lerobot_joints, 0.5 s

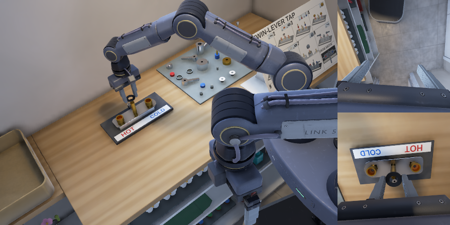R joints 23 49 -25 56 3 65 35, 514 -554 122, 0 0 -100, 96 26 0, 37. L joints -27 17 -3 85 -17 87 27, 427 127 382, 0 0 -100, 0 100 0, 110. Torso joints 571. Base. Camera 591 428 974, -15 -69 -71, -93 35 -14
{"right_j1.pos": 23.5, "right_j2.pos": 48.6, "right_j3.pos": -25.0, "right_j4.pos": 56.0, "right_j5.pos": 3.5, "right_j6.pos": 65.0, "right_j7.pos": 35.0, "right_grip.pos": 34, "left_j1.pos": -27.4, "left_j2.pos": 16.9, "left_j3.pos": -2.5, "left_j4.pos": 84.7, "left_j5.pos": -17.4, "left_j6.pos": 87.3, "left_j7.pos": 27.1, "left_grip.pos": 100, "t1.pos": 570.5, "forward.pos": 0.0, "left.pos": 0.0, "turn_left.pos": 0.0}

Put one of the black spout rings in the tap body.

{"right_j1.pos": 24.3, "right_j2.pos": 50.4, "right_j3.pos": -24.7, "right_j4.pos": 56.7, "right_j5.pos": 3.9, "right_j6.pos": 62.5, "right_j7.pos": 34.7, "right_grip.pos": 28, "left_j1.pos": -27.4, "left_j2.pos": 16.9, "left_j3.pos": -2.5, "left_j4.pos": 84.7, "left_j5.pos": -17.4, "left_j6.pos": 87.3, "left_j7.pos": 27.1, "left_grip.pos": 100, "t1.pos": 570.5, "forward.pos": 0.1, "left.pos": 0.0, "turn_left.pos": 0.0}
